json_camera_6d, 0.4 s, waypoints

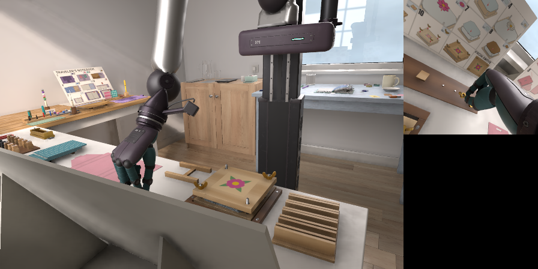R -130 121 537, 6 95 32, -60 29 -74, 0, tips 15 37 125, 17 51 126, 7 44 70, -10 40 62, -21 40 56. Base. Camera 331, -6 -95 -31
{"arm": {"position": [-0.130, 0.121, 0.537], "rotation": [0.796, 0.144, -0.588, -0.602, 0.289, -0.744], "gripper": 0.000, "thumb": [0.015, 0.037, 0.125], "index": [0.017, 0.051, 0.126], "middle": [0.007, 0.044, 0.070], "ring": [-0.010, 0.040, 0.062], "little": [-0.021, 0.040, 0.056]}, "base": [0.000, 0.000, 0.000]}

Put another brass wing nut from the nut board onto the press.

{"arm": {"position": [0.003, 0.096, 0.503], "rotation": [0.929, 0.063, -0.364, -0.365, 0.316, -0.876], "gripper": 0.000, "thumb": [0.016, 0.046, 0.122], "index": [0.018, 0.042, 0.122], "middle": [0.007, 0.044, 0.065], "ring": [-0.010, 0.041, 0.058], "little": [-0.021, 0.041, 0.053]}, "base": [0.000, 0.000, 0.000]}
